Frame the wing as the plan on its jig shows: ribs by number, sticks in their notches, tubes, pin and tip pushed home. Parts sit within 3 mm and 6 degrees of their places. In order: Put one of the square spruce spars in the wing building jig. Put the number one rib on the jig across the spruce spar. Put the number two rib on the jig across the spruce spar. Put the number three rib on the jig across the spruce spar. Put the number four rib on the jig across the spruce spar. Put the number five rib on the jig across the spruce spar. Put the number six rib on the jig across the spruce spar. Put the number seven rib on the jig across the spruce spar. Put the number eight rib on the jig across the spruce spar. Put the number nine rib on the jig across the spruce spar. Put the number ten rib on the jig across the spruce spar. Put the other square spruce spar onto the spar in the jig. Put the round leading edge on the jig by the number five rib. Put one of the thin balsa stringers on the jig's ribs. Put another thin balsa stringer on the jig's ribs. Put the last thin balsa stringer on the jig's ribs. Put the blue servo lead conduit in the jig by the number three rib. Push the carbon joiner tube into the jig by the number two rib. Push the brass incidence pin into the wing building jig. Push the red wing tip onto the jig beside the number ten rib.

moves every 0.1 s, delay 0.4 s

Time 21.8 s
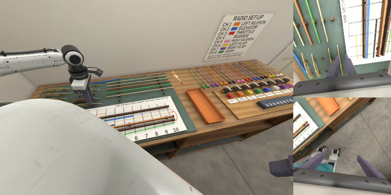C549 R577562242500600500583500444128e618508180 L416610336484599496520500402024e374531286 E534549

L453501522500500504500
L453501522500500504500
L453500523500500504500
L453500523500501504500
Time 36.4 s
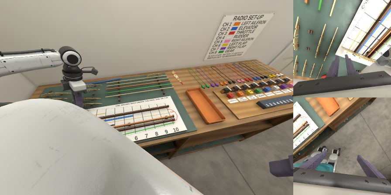C549 R577562242500600500583500444128e618508180 L409608322475594476569500428025e374531285 E534549

L494503514501517500500e499503499
L495502512500515500500
L496502510500512500500
L497502507500508500500
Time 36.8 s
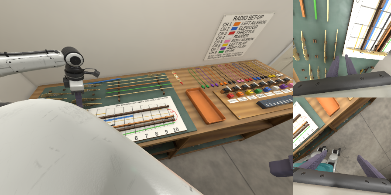C549 R577562242500600500583500444128e618508180 L406610329469594484546500411025e375531287 E534549

L498501504500504500500
L499500502500502500500
hold
hold
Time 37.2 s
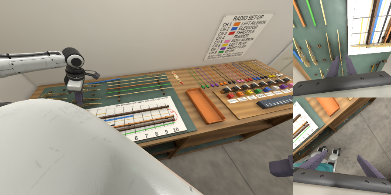C549 R577562242500600500583500444128e618508180 L404611334467594491524500403025e375532287 E534549

hold
hold
hold
L500510500
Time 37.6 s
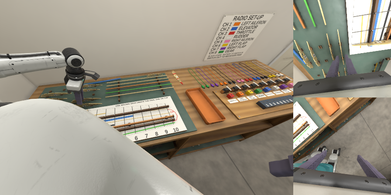C549 R577562242500600500583500444128e618508180 L403611336466594493520500402025e375532287 E534549

L501520500
L501522500
L500519500
L500512500
L500505500
hold
